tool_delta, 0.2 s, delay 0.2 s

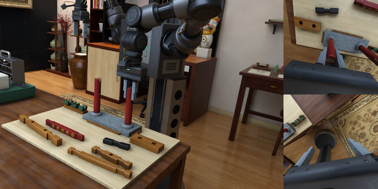R -321 113 1344, 0 100 -1, -60 0 80, 110. L -19 289 898, 1 100 1, -83 0 56, 25. Camera 1209, 3 30 95, 100 -9 0

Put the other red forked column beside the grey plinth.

R500500500 L500500501500500501517
